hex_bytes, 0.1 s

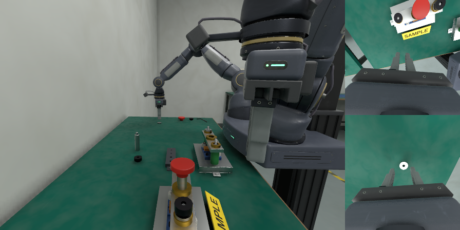R -83 266 1053, 0 100 0, -7 0 100, 44. L 115 96 209, 0 100 0, 37 0 93, 15. Base. Camera 314, 0 23 97, 100 -1 0

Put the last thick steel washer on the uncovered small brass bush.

80680782280080080099D800800800800800800DDA800800800
